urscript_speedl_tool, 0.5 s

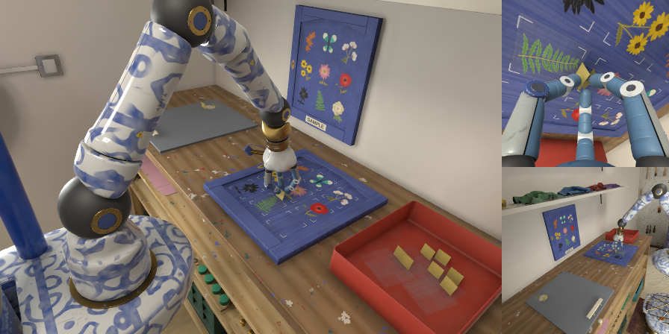R 107 540 757, 16 98 14, 79 -21 57, 14, tips 0 -15 147, 13 7 146, -13 7 147. Base. Camera 593, 2 53 85, 100 -3 0

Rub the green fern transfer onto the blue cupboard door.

speedl(in_tool([0.016, -0.015, -0.005, 0.14, 0.00, 0.00]), a=5)
rq_move(237)
set_thumb([0.000, 0.005, 0.000])
set_index([-0.006, -0.002, -0.002])
set_middle([0.004, -0.001, -0.001])
set_base([0.000, 0.000, 0.000])
